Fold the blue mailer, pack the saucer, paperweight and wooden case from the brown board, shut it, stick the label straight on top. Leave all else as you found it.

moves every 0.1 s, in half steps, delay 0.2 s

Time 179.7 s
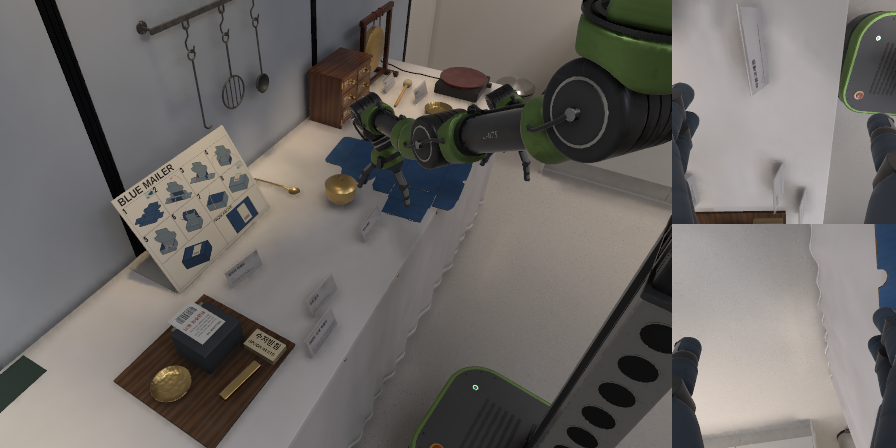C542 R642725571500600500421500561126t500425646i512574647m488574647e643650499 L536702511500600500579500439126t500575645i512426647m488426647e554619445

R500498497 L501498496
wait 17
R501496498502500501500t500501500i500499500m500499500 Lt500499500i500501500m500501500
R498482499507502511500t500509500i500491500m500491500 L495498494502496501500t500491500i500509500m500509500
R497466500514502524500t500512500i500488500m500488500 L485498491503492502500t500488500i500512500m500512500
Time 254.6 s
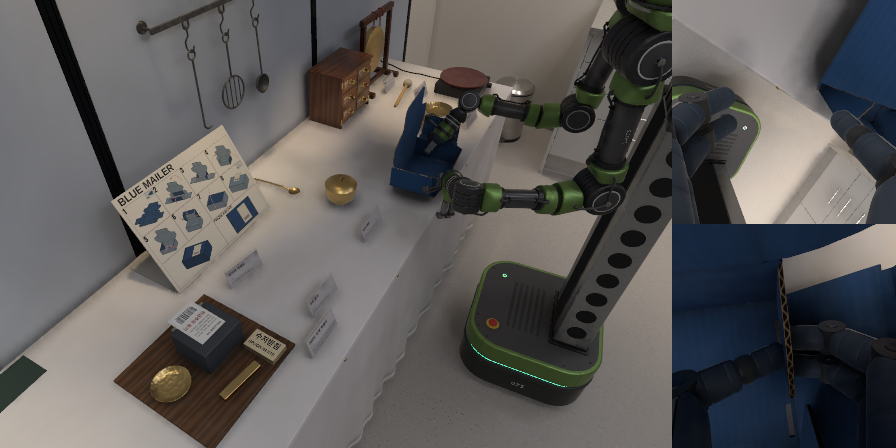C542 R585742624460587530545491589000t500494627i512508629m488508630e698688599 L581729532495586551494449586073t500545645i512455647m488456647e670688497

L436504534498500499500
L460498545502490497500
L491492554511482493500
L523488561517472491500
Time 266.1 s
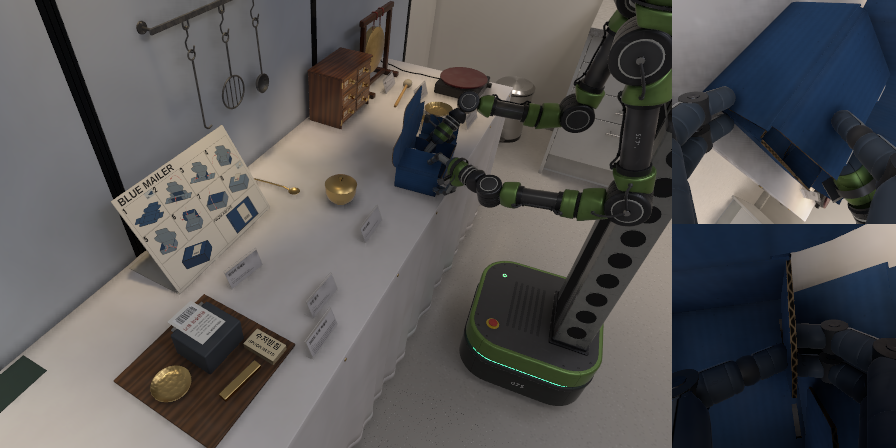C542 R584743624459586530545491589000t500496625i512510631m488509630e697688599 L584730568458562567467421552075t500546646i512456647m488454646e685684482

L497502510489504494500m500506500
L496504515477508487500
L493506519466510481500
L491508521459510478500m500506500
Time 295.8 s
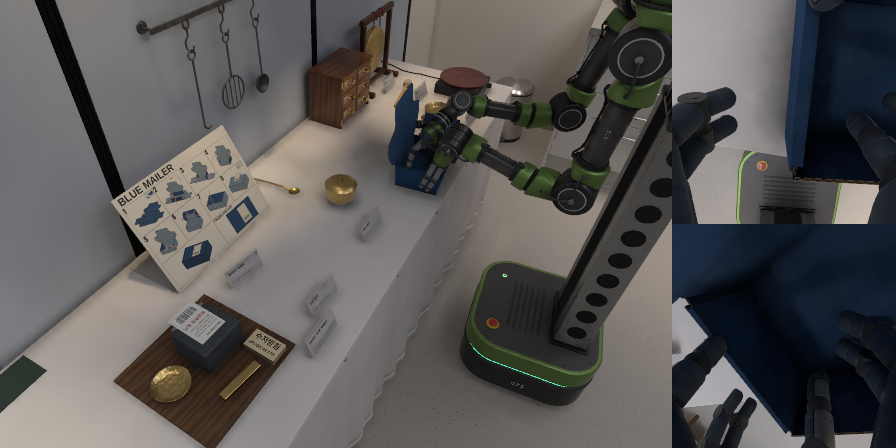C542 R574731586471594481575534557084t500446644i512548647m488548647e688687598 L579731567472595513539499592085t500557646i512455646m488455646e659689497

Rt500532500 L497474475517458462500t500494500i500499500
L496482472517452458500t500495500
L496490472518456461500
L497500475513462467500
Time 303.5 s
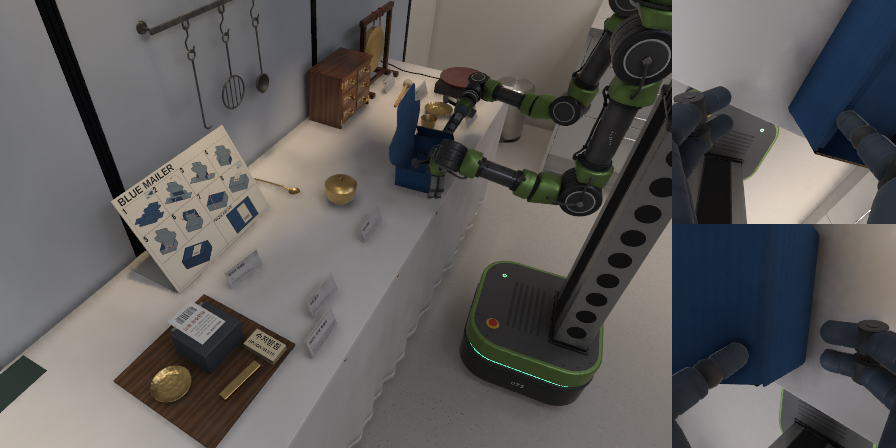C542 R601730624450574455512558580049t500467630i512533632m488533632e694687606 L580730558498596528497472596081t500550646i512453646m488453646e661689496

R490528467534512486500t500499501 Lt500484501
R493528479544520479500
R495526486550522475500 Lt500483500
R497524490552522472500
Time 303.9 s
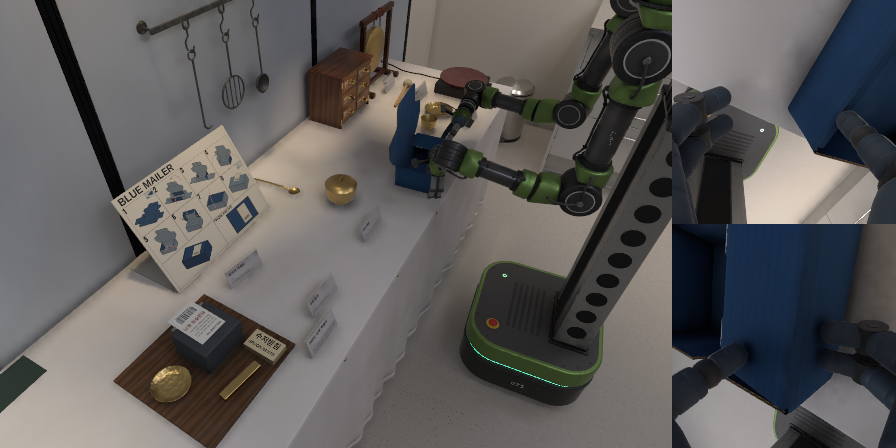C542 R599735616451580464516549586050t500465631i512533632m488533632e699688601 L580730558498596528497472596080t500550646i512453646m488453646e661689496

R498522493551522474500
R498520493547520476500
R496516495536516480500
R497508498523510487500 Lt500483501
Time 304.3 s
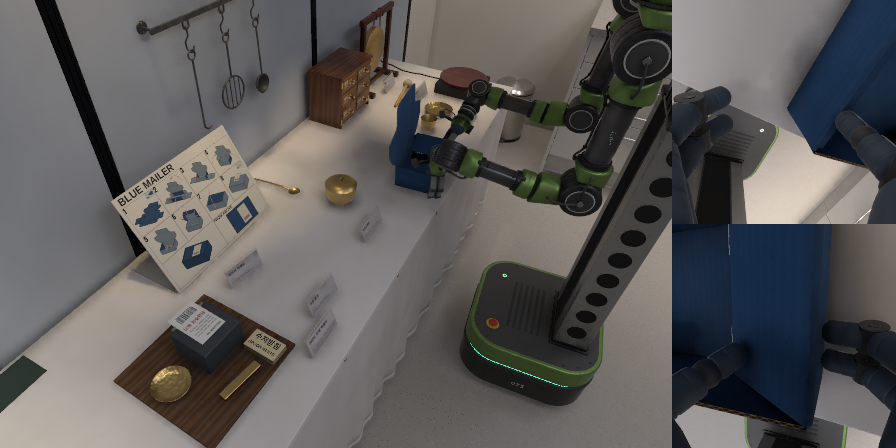C542 R599738615460591491530522593051t500465631i512533632m488533632e703689598 L580730558498596528497472596080t500549645i512453646m488453646e661689496

hold
Rt500501500i500499499
Rm500499499
hold
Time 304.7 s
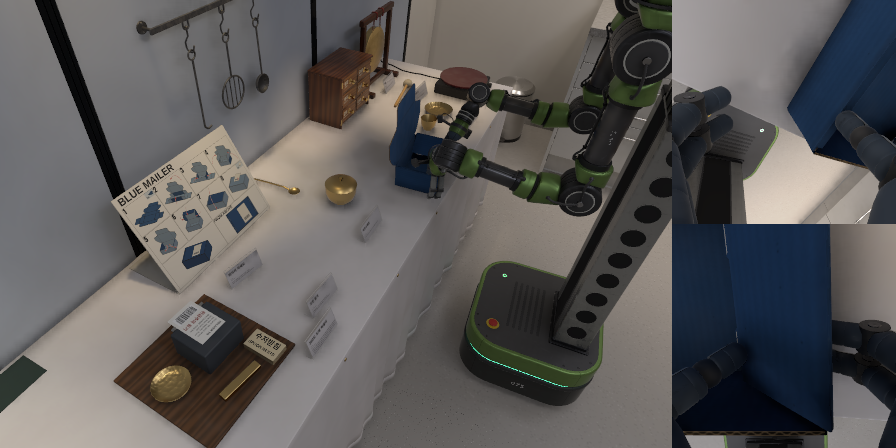C542 R599740615468594509538504592051t500465631i512533632m488534632e704689597 L579730558498596528497472596079t500549645i512453646m488453646e661689496

hold
R499506502i500499500
R499508504501502498500t500508498i500494499m500494499
R501508506t500515494i500489497m500489497
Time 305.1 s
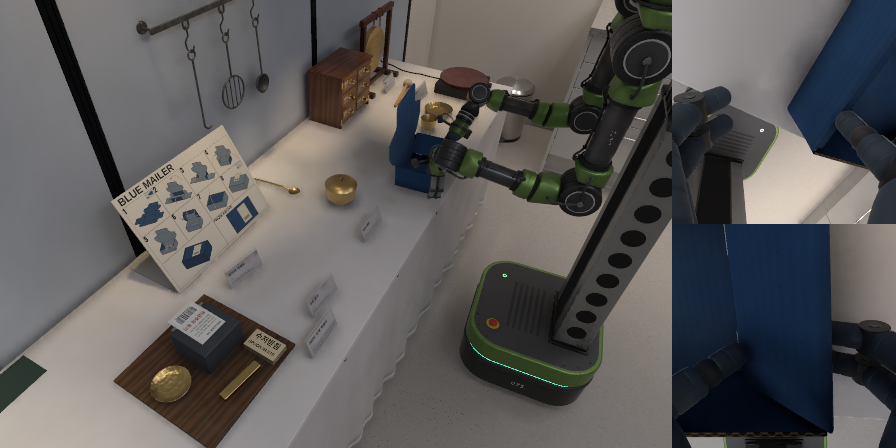C542 R599740615468594509538504592050t500466631i512533632m488533632e704689597 L579730558498596528497472596079t500549645i512453646m488453646e661689496

R502506507
R502504507501502498500t500512494i500487496m500488496
R501504506t500509497i500488496m500488496
R501504506t500507498i500488496m500488496
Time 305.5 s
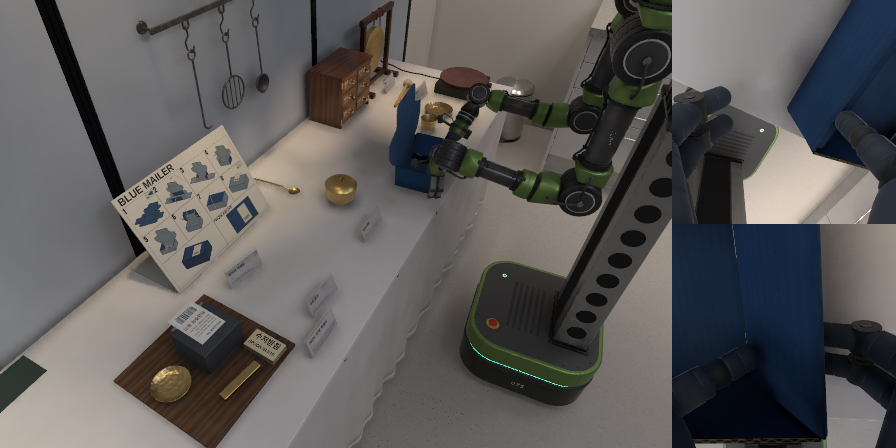C542 R600741617469595510539503592031t500478626i512526630m488526630e704689597 L579730558498596528497472596079t500549645i512453646m488453646e661689496

R502504504501500498500t500507499i500489497m500489497 Lt500483501
R502504504502500497500t500508498m500490497 Lt500483502
R502504504t500509497i500490498m500490498
R501504506t500511496i500490497m500490497
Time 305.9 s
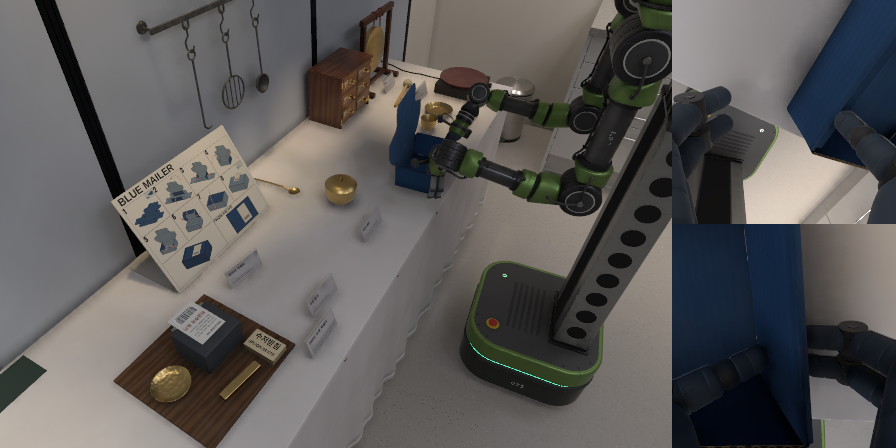C542 R600741618470595511539502592019t500482626i512519628m488519628e704689597 L579730558498596528497472596079t500548645i512453646m488453646e661689496

R501502506501502498500t500511495i500490497m500490497
R499504504t500512494i500490496m500490496
Rt500513493i500490496m500490496
R499504502
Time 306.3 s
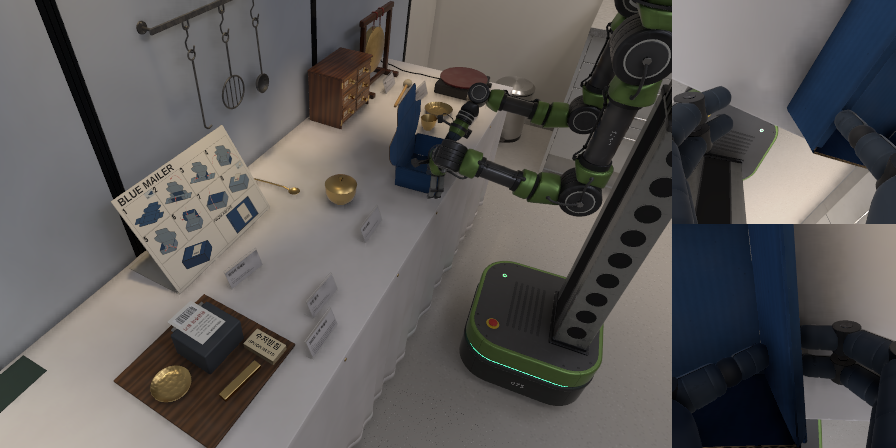C542 R601742619471595512540501592016t500483627i512516628m488516629e704689597 L579730558498596529497471596079t500549646i512453646m488453646e661689496

R500506500 Lt500482500
hold
R498508499
R497510500
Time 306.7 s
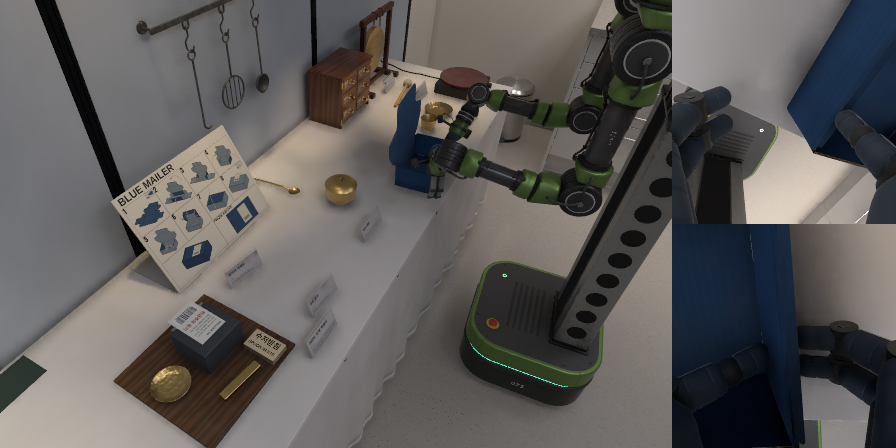C542 R601742619471595512540500592014t500483627i512515628m488515628e704689597 L579730558498596529497471596079t500549646i512453646m488453646e661689496

R497512500
Lt500483500
hold
R498508499
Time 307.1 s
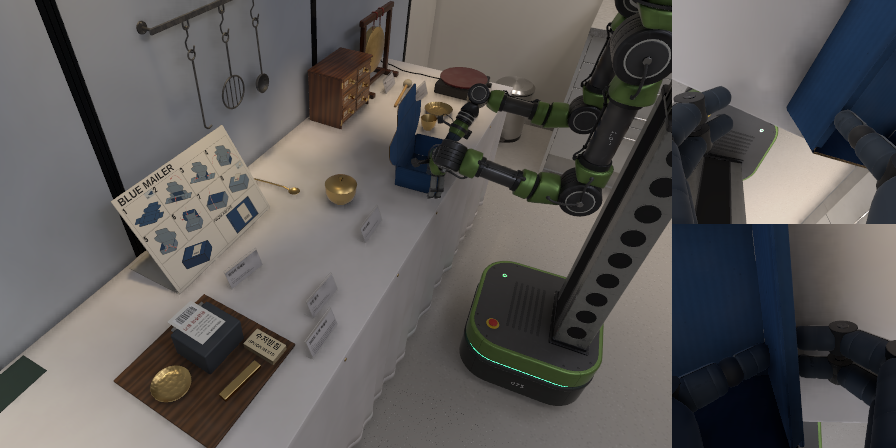C542 R601743619471595513540500592013t500484627i512514628m488514628e704689597 L579730558498596528497472596079t500548646i512453646m488453646e661689496

Rt500511495i500492499m500491498
hold
Rt500510495i500491498m500491498 Lt500484500
Rt500510494i500491497m500490497
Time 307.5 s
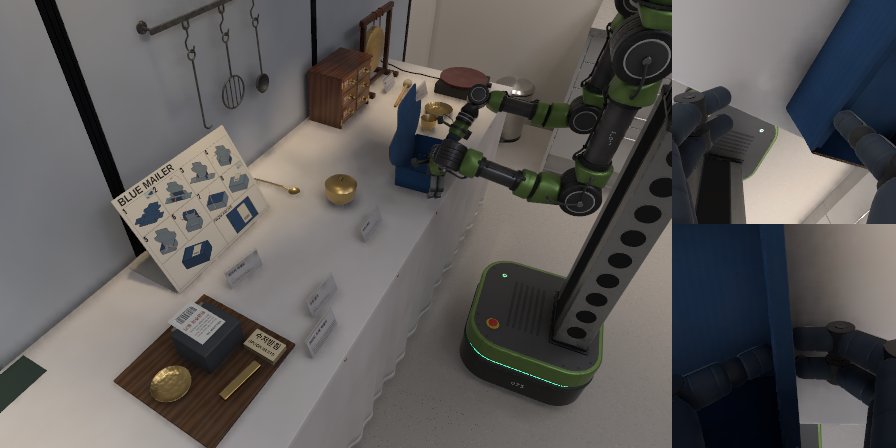C542 R601743620471595513540500592008t500487626i512513627m488513627e704689597 L579730558498596528497472596078t500548646i512453646m488453646e661689496

Rt500511494i500490497
L501528493
hold
L501526493
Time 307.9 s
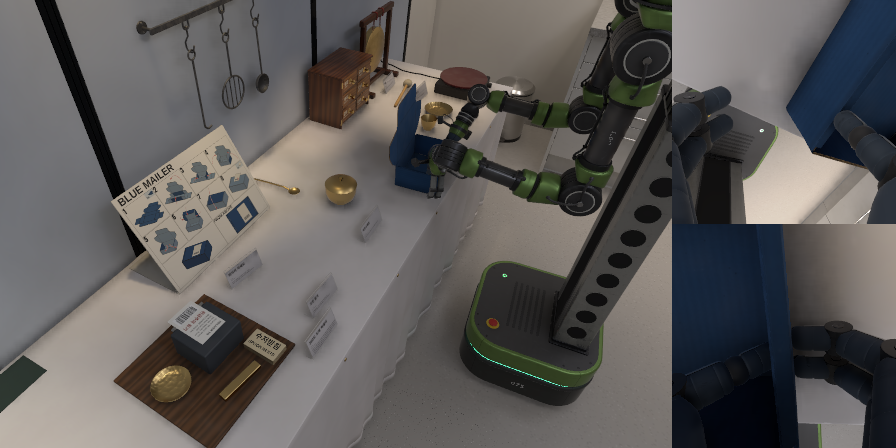C542 R601743620471595513540500592006t500488627i512512628m488512628e704689597 L579730558498596528497472596078t500548645i512453646m488453646e661689496

Lt500485501
L502524494
L502518494
L502504494
L501484493
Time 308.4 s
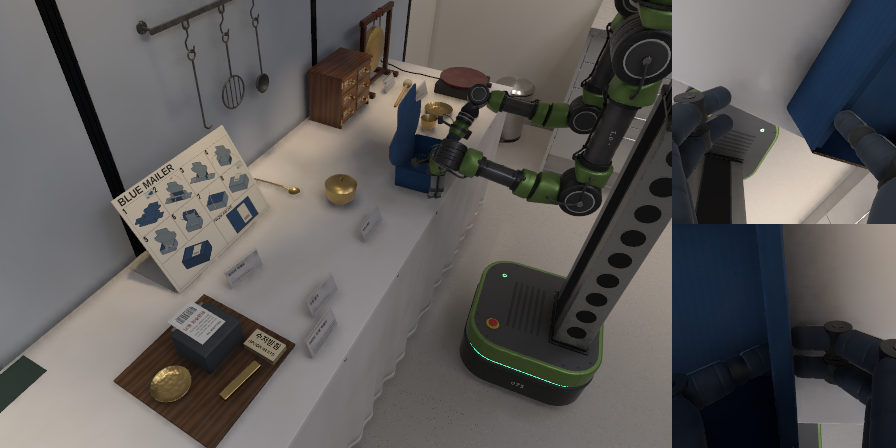C542 R601743620471595513540500591006t500488628i512512628m488512628e704689597 L579730558498596528497472596079t500548645i512453646m488453646e661689496

L499456494
L499434502t500489500
L499424517496502502500t500500499
L498434539496504505500t500511499
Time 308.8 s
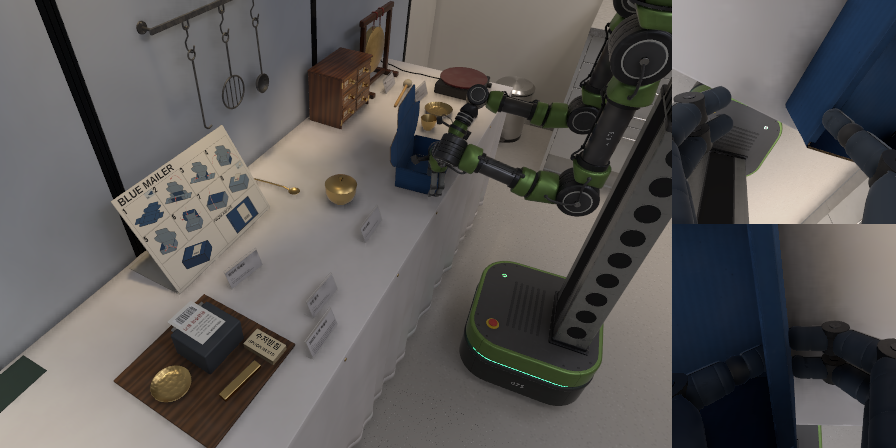C542 R600743619471595512540500592005t500488628i512510628m488511628e704689597 L579726557499597524496476597067t500536646i512453646m488453646e661689496

L494452566495508509500t500513499
L490468591496510512500
L488478610496510515500t500505500
L493484621496510515500
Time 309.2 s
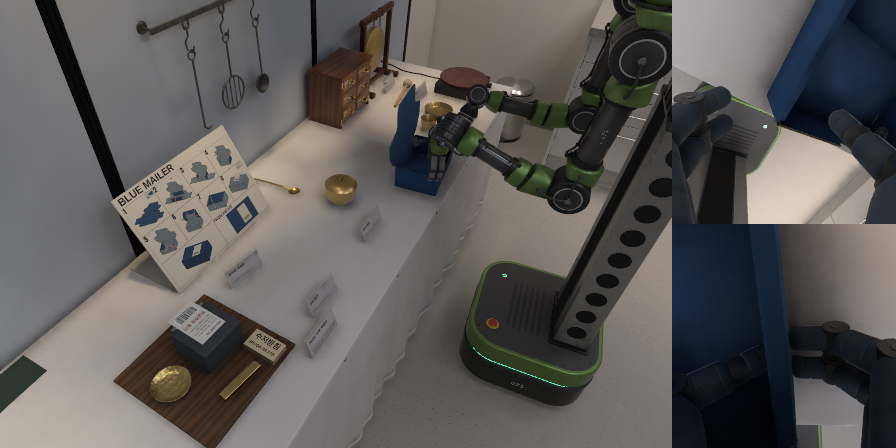C542 R600743619471595513540500592005t500488628i512510628m488510628e704689597 L578716564497598522499478598076t500546645i512453646m488453646e656689498

L500492624
L510500624499500504500
L523512621502490497500
L533520617505484491500
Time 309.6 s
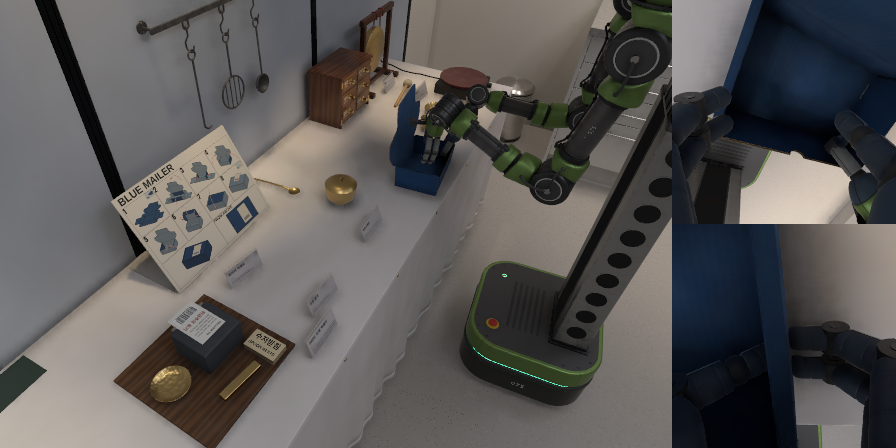C542 R600743619471595513540500592005t500488628i512510628m488510628e704689597 L577714584491598519506481598079t500549645i512453646m488453646e648687505

L540524615507482488500
L539526603508482486500
L534526584506486489500
L523528558505490491500
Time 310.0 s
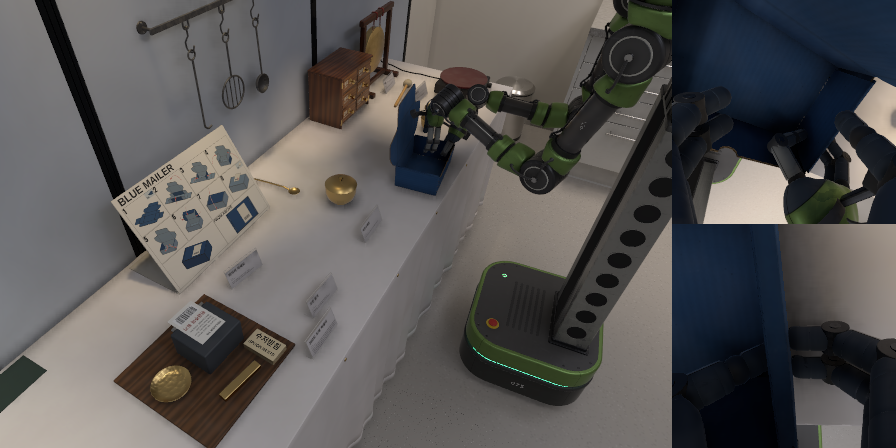C542 R600743619471595512540500592005t500488628i512510628m488510628e704689597 L581717604494598521496479598079t500549645i512453646m488453646e643685513

L514532534
L506530515
hold
L501510498
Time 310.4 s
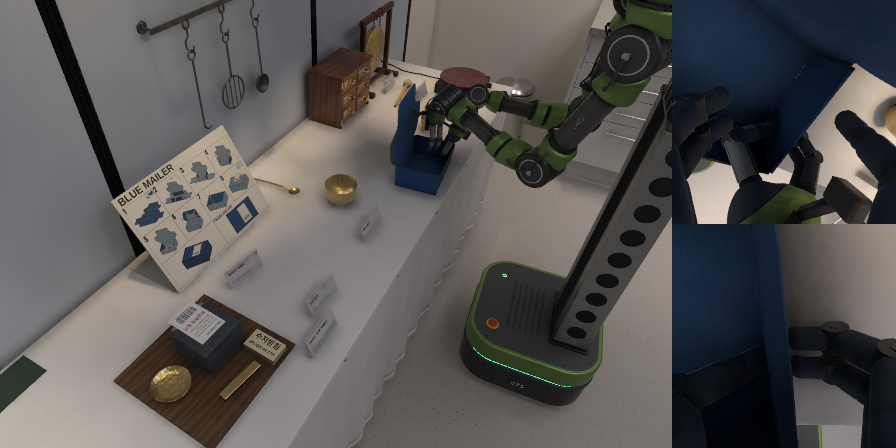C542 R600743619471595512540500592005t500488628i512510628m488510628e704689597 L585722614498597522490478597079t500549645i512453646m488453646e642684518

hold
L501502498500498500500
hold
hold
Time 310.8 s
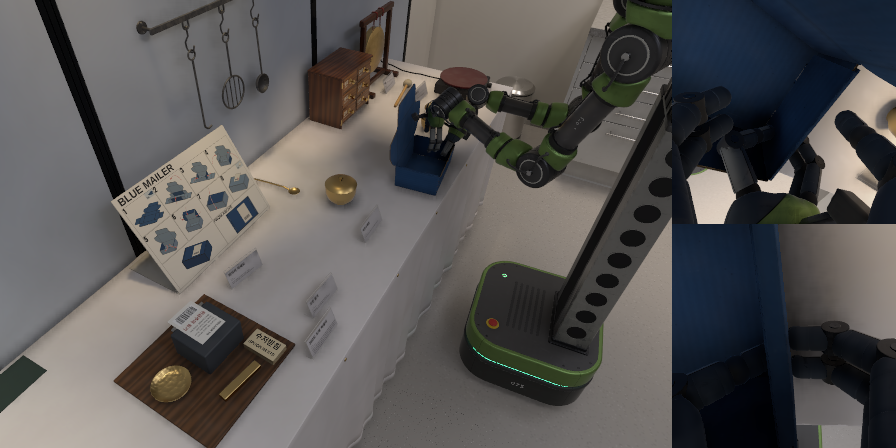C542 R600743619471595512540500592005t500488628i512510628m488510628e704689597 L585724614498597523490477597079t500549645i512453646m488453646e642684518

L499508494
L499516489500498500500
L499524489
Rt500511492i500493497m500493497 L500528490
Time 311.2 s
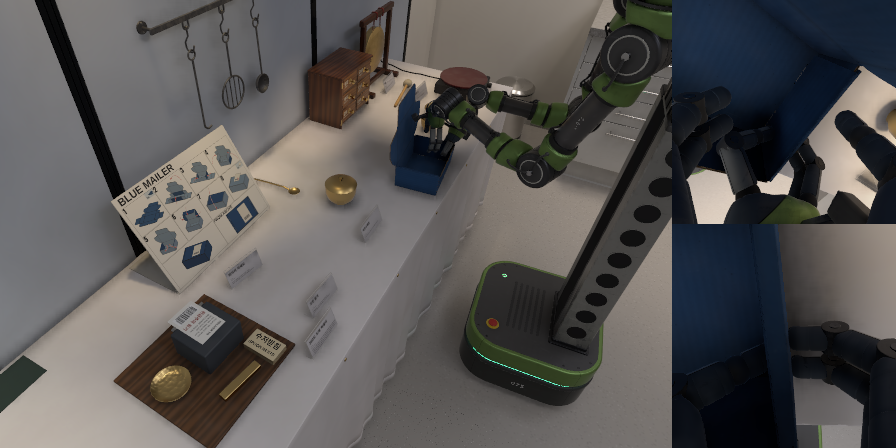C542 R600743619471595512540500592005t500488628i512510628m488510628e704689597 L585725614498597523489477597079t500549645i512453646m488453646e643684518

L501528493
Rt500513492i500492497m500491497 L502530491
L503534490
L503540487
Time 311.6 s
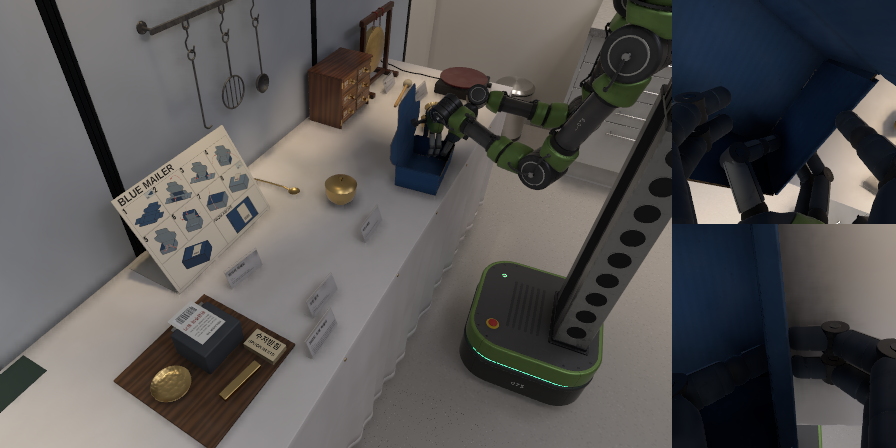C542 R600743619471595512540500592004t500488627i512510628m488510628e704689597 L585728613498597523488476596080t500550645i512453646m488453646e643685517

L503544487t500496501
L501546488t500493501
L500544490t500490502
L500540490487498497500t500487502
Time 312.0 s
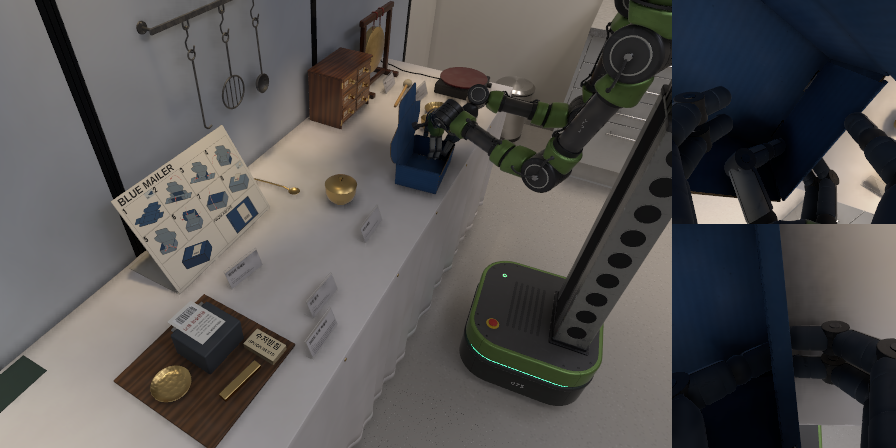C542 R601743620471595513540500592004t500489628i512510628m488510628e704689597 L585730612496596528489472595088t500557644i512453646m488453646e645685514

L501538493t500484503
Lt500482503
Lt500480503
Lt500479503
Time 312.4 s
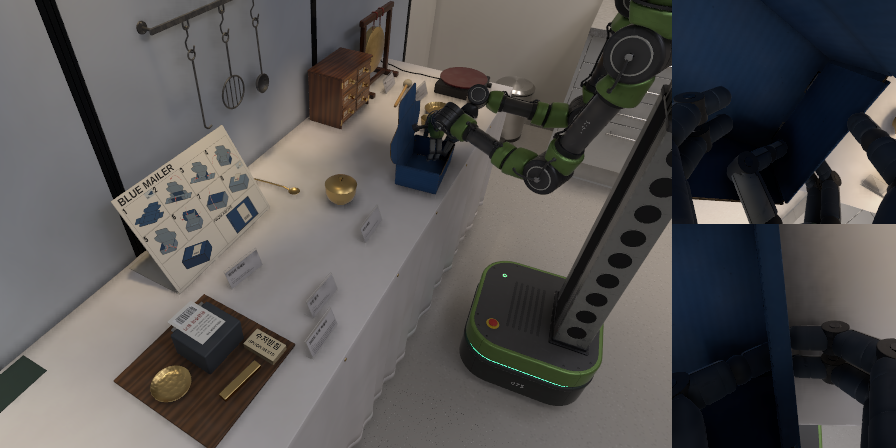C542 R601743619471595513540500592004t500489628i512510628m488510628e704689597 L585731611496595530489470595088t500558644i512453646m488453646e645686513

L501540493t500478503
L502546491t500477503
L503552487t500477502
L504560485t500476502
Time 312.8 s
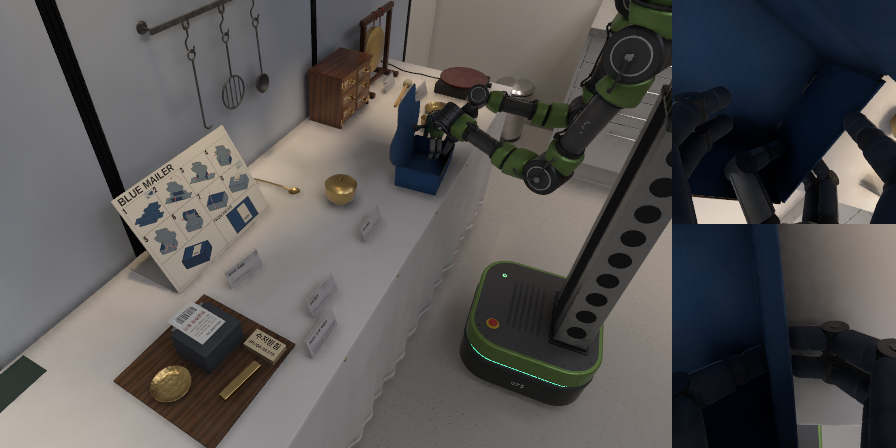C542 R601743619471595513540500592004t500489628i512510628m488510628e704689597 L585730612495595530489469595085t500555645i512453646m488453646e645686513

L502566484t500474501
L504568485t500473501
L504568485t500471501
Lt500470500
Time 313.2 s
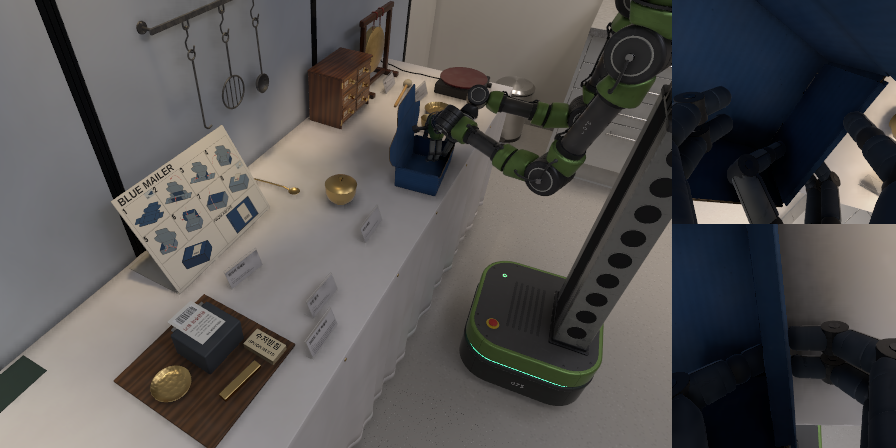C542 R601744619471595513540500592004t500488629i512510628m488510628e703689597 L585731611495594532489467594086t500556645i512453646m488453646e646686512

Lt500468500
Lt500467500
hold
Rt500514489m500492497 Lt500466499
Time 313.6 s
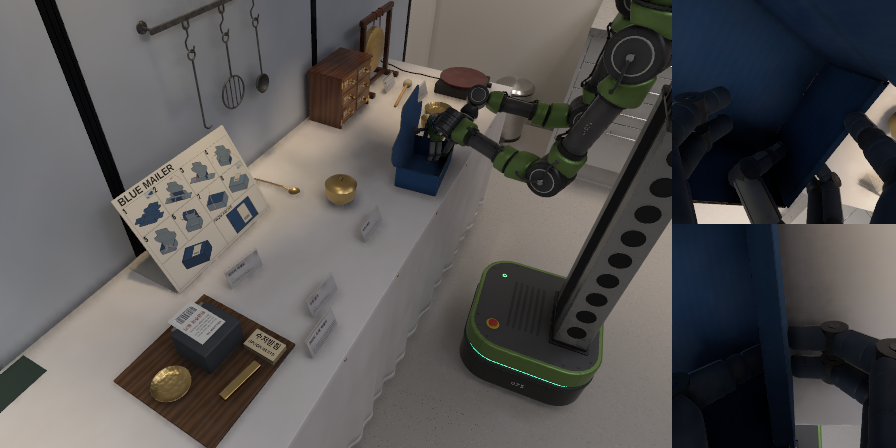C542 R601744619471595513540500592004t500488629i512509628m488510628e703689597 L585732611494594534489465593087t500556645i512453646m488453646e647686512

Rt500511492i500494498m500494498 L504560488
R500500500t500504497i500498499m500498499 L504546488t500465499
R500498500t500499500i500501500m500501500 L504526488
Rt500498500i500502500m500502500 L504492488
R500496500t500497499i500504500m500504500 L505458486t500465498
R498494499t500497499i500505500m500505500 L505436481t500468497
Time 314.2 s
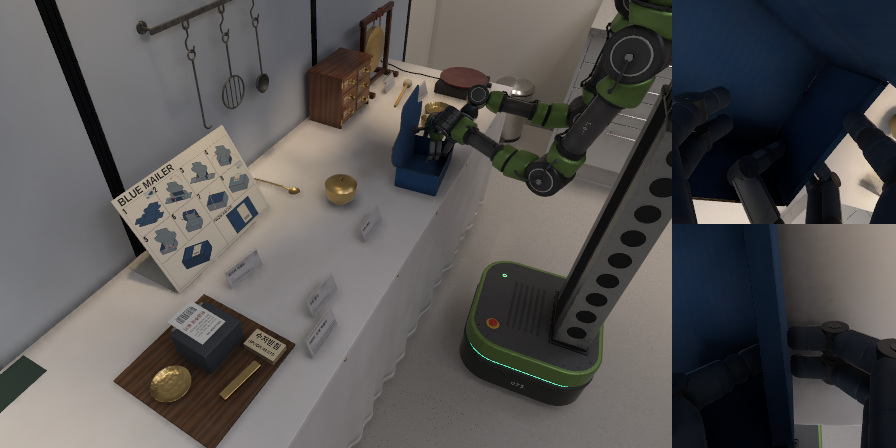C542 R601744619471595512540500592008t500486630i512510628m488511628e704689597 L585730611495595531489469594083t500552645i512453646m488453646e646686512

R500490497t500488499i500512501m500512501 L499414482488500499500t500503500
R502480497t500481503i500520505m500520505 L497430455489504501500t500521502
R504468498t500483504i500518505 L494454429488506506500t500523502
R501450498m500512504 L489474400484508508500
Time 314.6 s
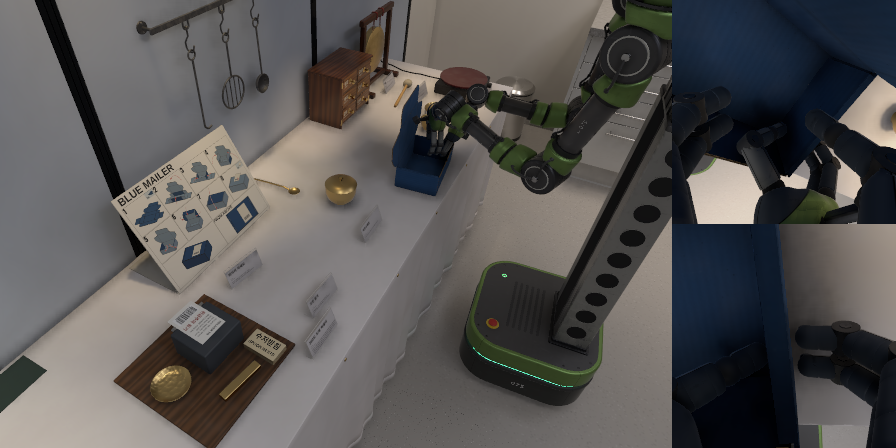C542 R600743619471595512540500592024t500478629i512519629m488519629e704689597 L585721608497597523488476596060t500529645i512453646m488453646e645686514

R501434498502500501500 L484480384484510511500
R505420496504498511500 L479476380485514516500
R512412494510498523500m500501500 L476468388486518525500t500502500
R514404495516498535500 L472454402492522539500t500501500
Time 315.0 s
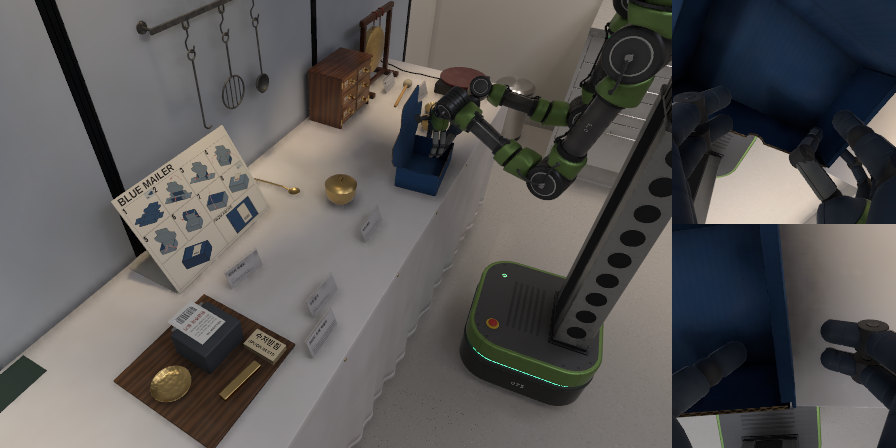C542 R600732619470594513540500592052t500465633i512533633m488534634e705689597 L582716589492599515495485599078t500548646i512453646m488453646e649687507

R507394501519500540500 L468444414498528552500
R494386508518500539500 L463436423501532561500
R481384515516502535500 L459432428503534565500
R473384519514502534500 L457430431504534566500
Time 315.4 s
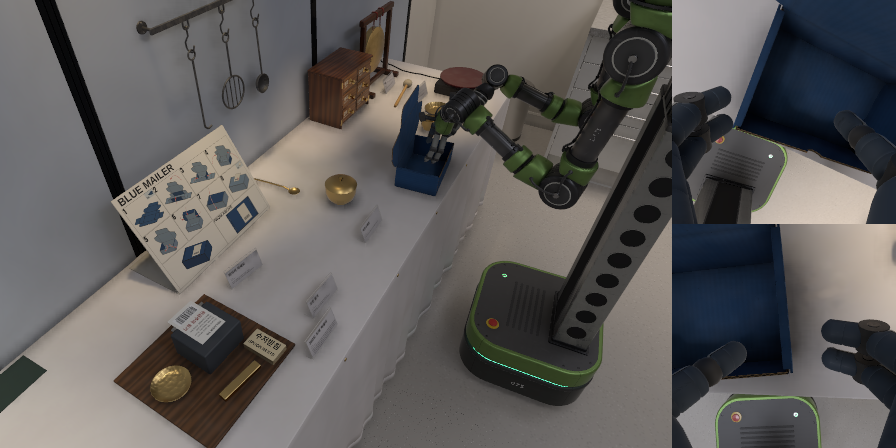C542 R601718619453586520539500592052t500464633i512534633m488534634e712688594 L577708575473595514510488599079t500548646i512453646m488453646e653688502

R470390520514502531500 L457430434504534564500
R476410514512502524500 L464440445503528555500
R484434511508502516500 L473452456503522542500
R491462505504500511500 L484472475502512527500
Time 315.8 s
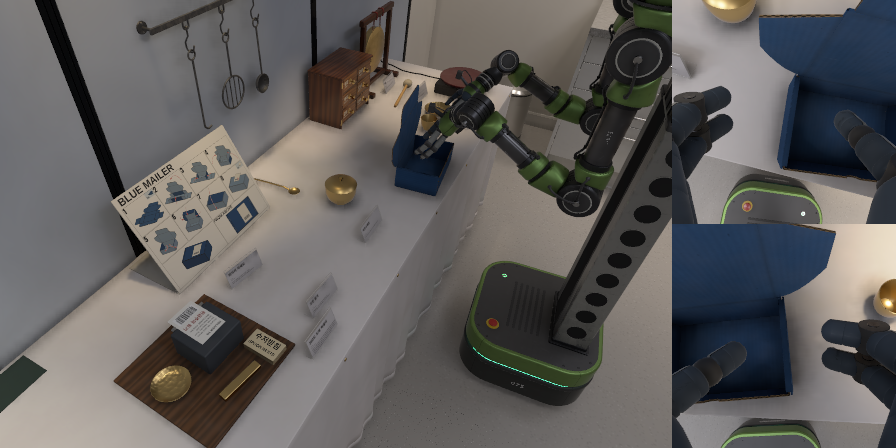C542 R597698622438574527540500592052t500464633i512534633m488534634e713688594 L570696564444579524533494594079t500548646i512453646m488453646e662689495

L493486487500506513500
R499494502
hold
hold
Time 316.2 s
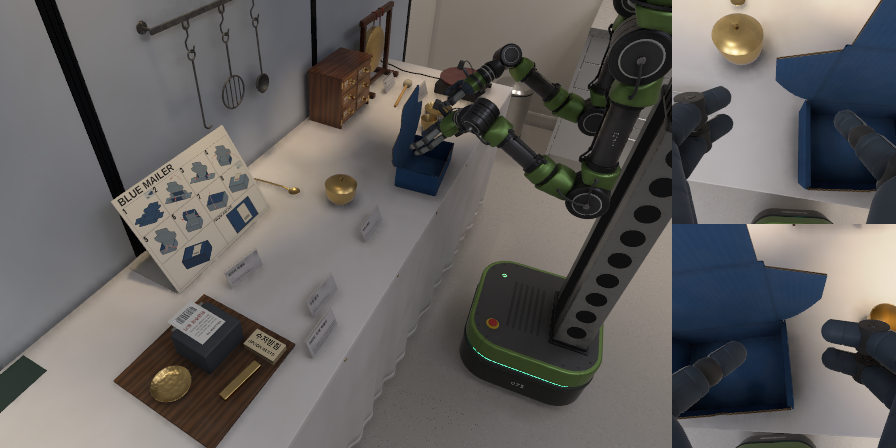C542 R595692624434569529540501592052t500464633i512534633m488534634e711688594 L567691560435570529541499591079t500548646i512453646m488453646e666688493

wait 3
R506498499
hold
R506498499
R504498498
hold
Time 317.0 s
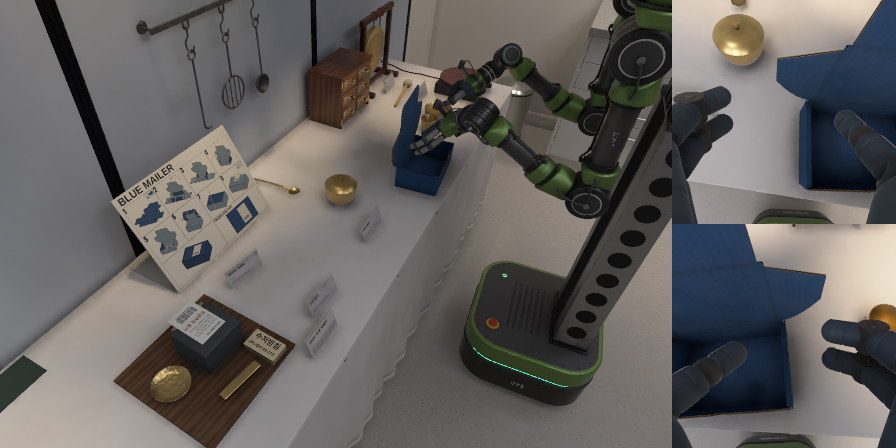C542 R595692624434569529540501592052t500464633i512534633m488534634e712688594 L566691560435570529541500591079t500548646i512453646m488453646e666688493

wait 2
Lt500501500
Lt500505501i500495501m500495501
Lt500514502i500487502m500487502
Lt500518501i500483501m500483501
Lt500517500i500483500m500483500
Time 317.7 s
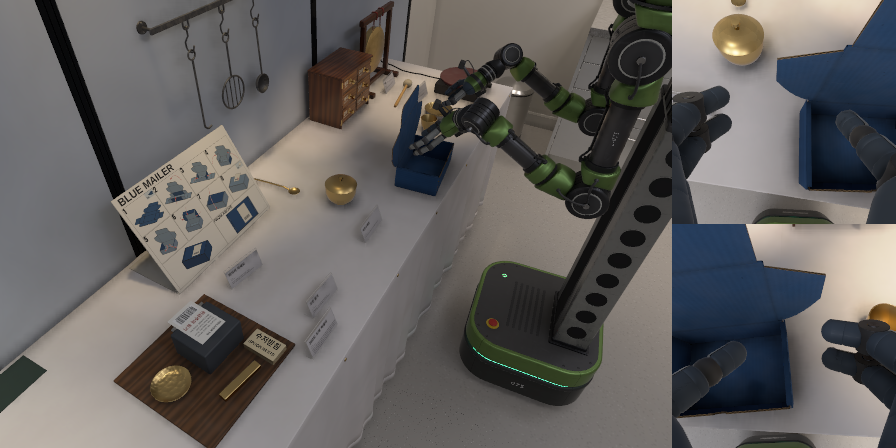C542 R595691624434569529540501592052t500464633i512534633m488534634e712688594 L566691560435570529541500591085t500552646i512450647m488450647e666688493

Lt500514498i500487499m500486499
Li500491498
Li500495499m500496499
hold
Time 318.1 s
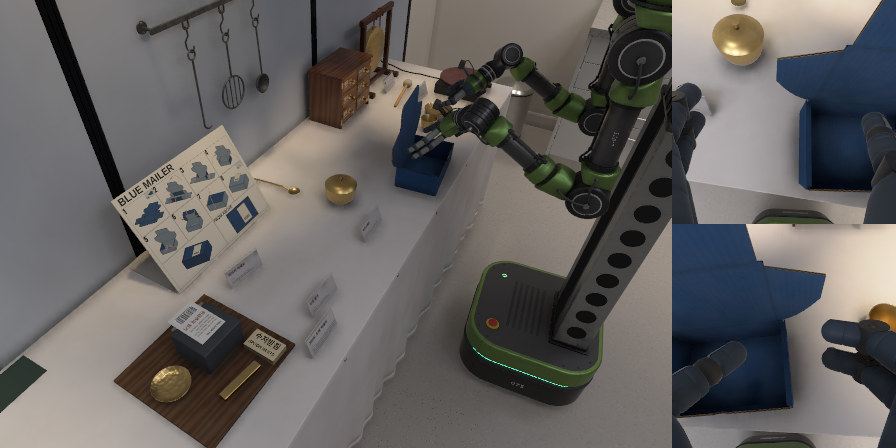C542 R595691624434569529540501592052t500464633i512534633m488534634e712688594 L566691560435570529541500591126t500574646i512428647m488427647e666688493

Ri500501501 Li500499500
Rt500494505i500507505m500506505
Rt500480512i500519512m500519512
Rt500472513i500530512m500530512
Rt500472508i500527508m500527508
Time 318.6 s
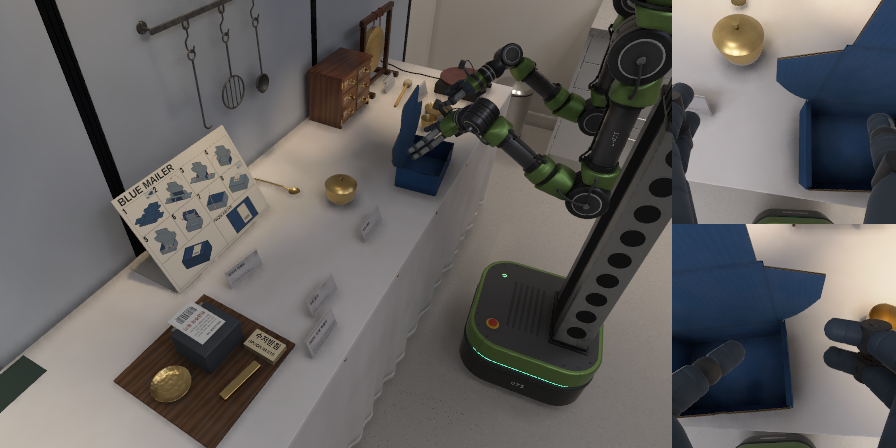C542 R595691624434569529540501592061t500461636i512538637m488538637e712688594 L566692560435570529541500591126t500575646i512426646m488426647e666688493

Rt500479501i500520501m500520501
hold
hold
Ri500502500
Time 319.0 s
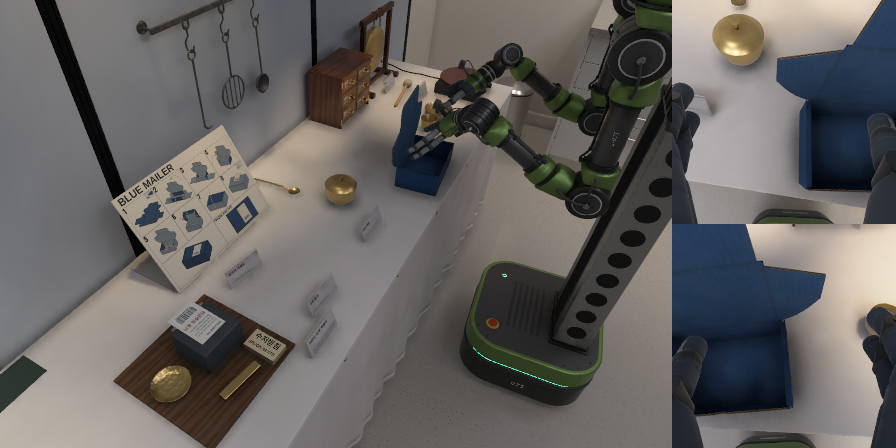C542 R595691624434569529540501592126t500427646i512571647m488571647e712688594 L566692560435570529541500591126t500575646i512426646m488426647e666688493

hold
B500503500
B501507500
B502512499
B503517499
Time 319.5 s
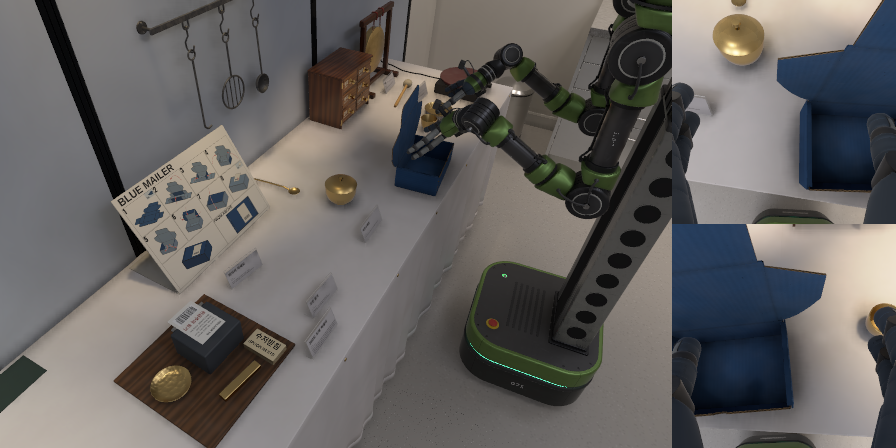C542 R595692623434569528540501592126t500425645i512574646m488573647e712688594 L566691559435570529541500591126t500575646i512426646m488426647e666688493

L500500497 B503523499
B503527499
B504532498
B505536498
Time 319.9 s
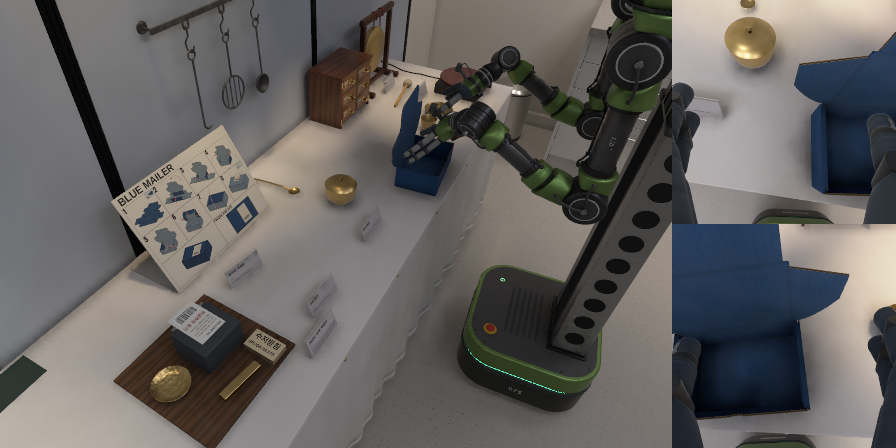C542 R590692615434569529540501591126t500425645i512574646m488573647e707688585 L561692552435570529541500591126t500575646i512426646m488426647e661688484

B506540498
B506544497
B506548497
B507552497
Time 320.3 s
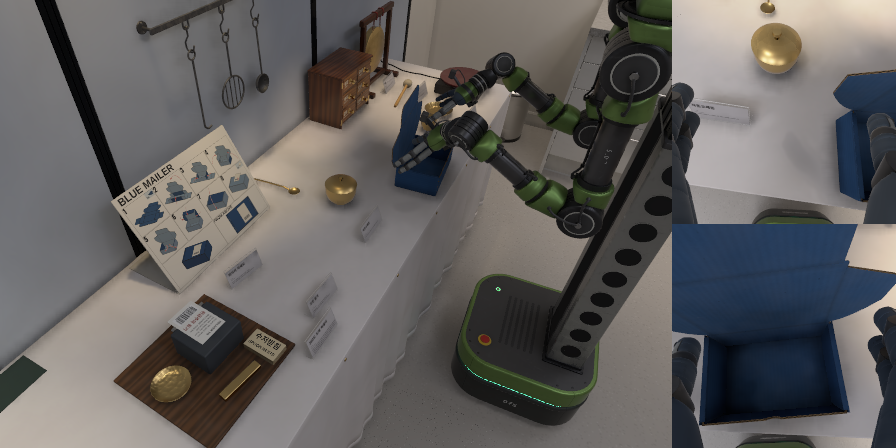C542 R582692602434569529541501591126t500425645i512574646m488573647e698688571 L553691539435570530542500591126t500575646i512426646m488426647e651688470

B507556497
B508559497
B508562497
B509564497
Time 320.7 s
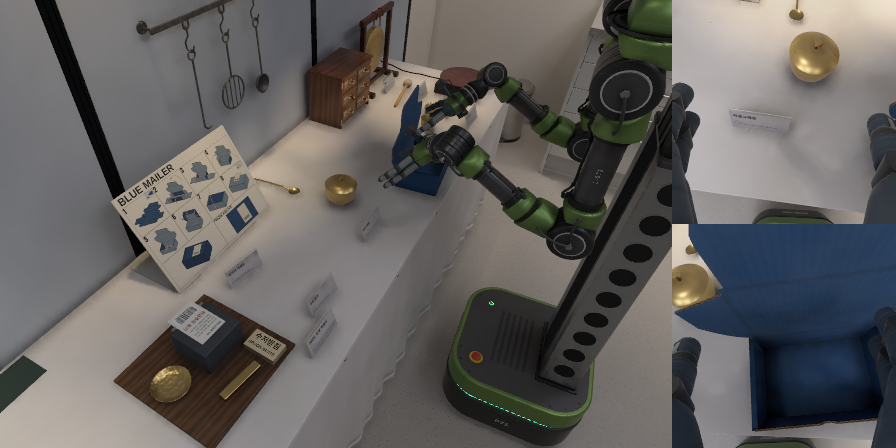C542 R572691586434569530542501591126t500425645i512574646m488573647e689688556 L542691522435570530542500591126t500575646i512426646m488426647e642688456

B509567496
B510569496
B510572496
B510573496
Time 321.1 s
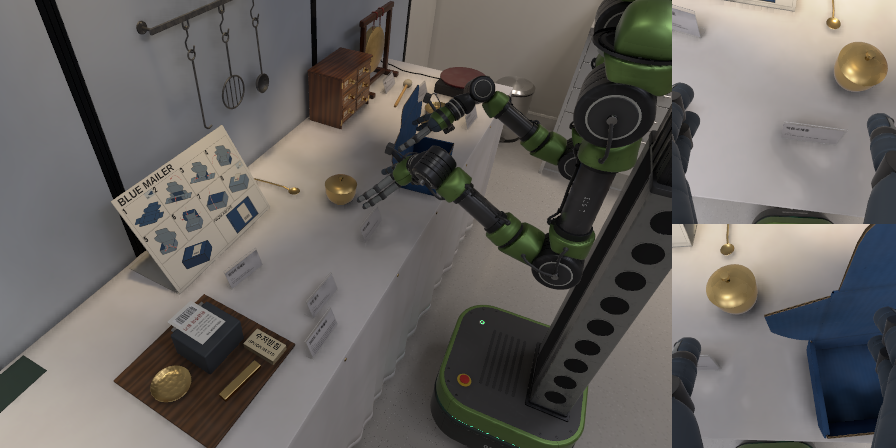C542 R557692563435569530543501590126t500425645i512574646m488573647e675688533 L527692500436570531543500590126t500575646i512426646m488426647e627688433

B510574496
B510575496
B510576496
B510576495
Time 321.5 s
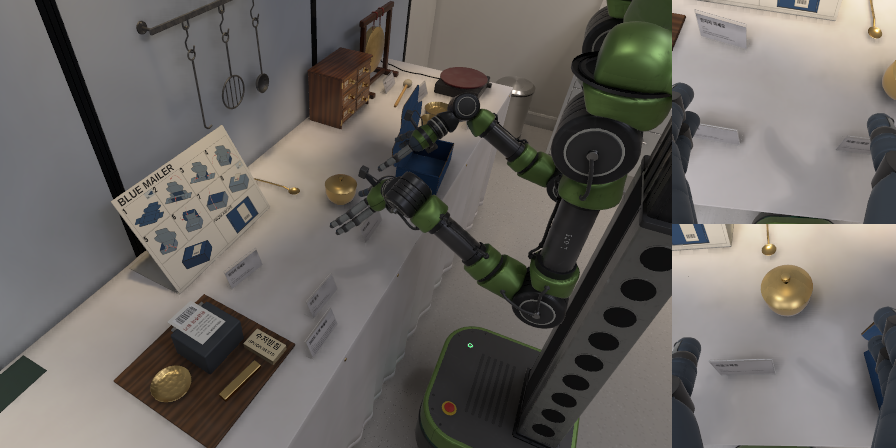C542 R541691538435569531544501590126t500425645i512574646m488573647e659688507 L510692475436570532544500590126t500575646i512426646m488426647e609688408

B511576496
B511576496
B510576496
B510575496
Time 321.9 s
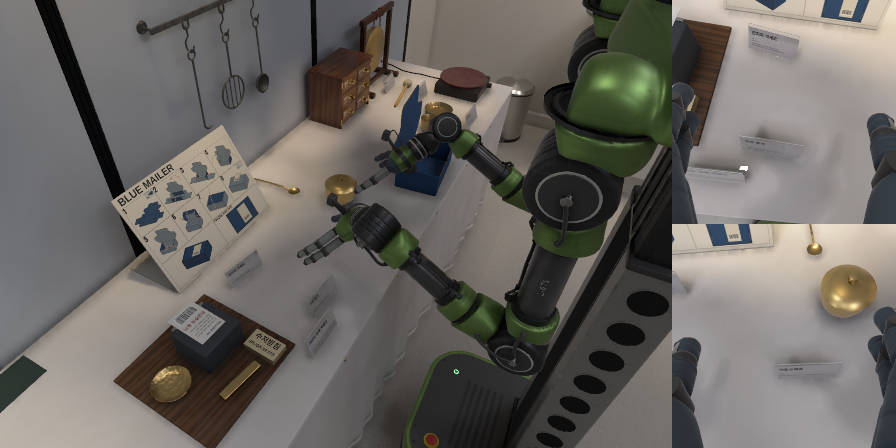C542 R522691509435569532545501589126t500425645i512574646m488573647e636688473 L489692447436570533545500589126t500575646i512426646m488426647e585688375

B510573496
B510571496
B509570496
B509568496
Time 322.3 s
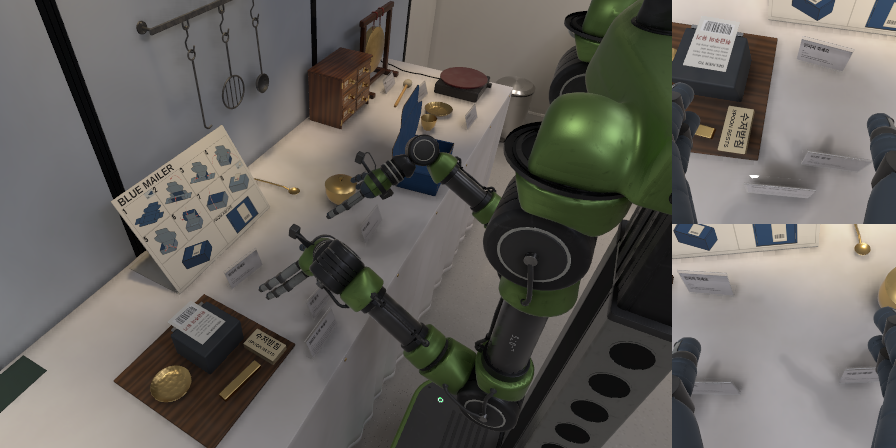C542 R507691487436569533546500589126t500425645i512574647m488573647e623688453 L474692425437570533546500589126t500575646i512426646m488426647e571688355

B509565496
B509562497
B508559497
B507556497
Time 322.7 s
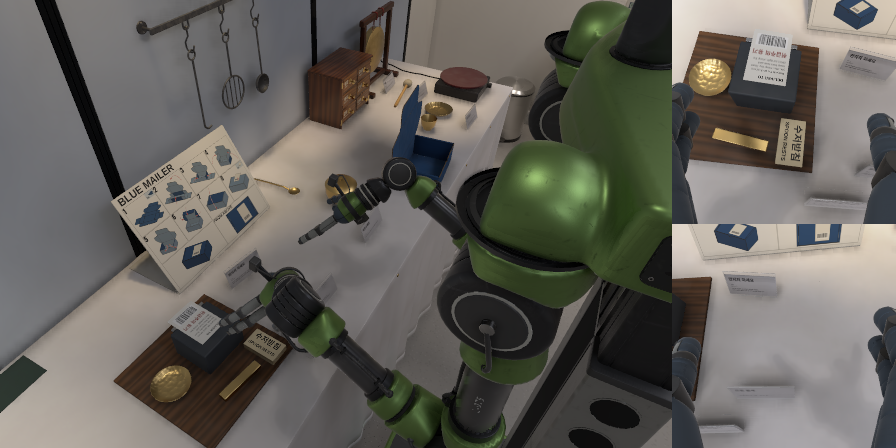C542 R491691465436569534547500588126t500425645i512574647m488573647e607688429 L457692403437570534547500588126t500575646i512426646m488426647e554688332

B507553497
B507549497
B506545497
B505540498
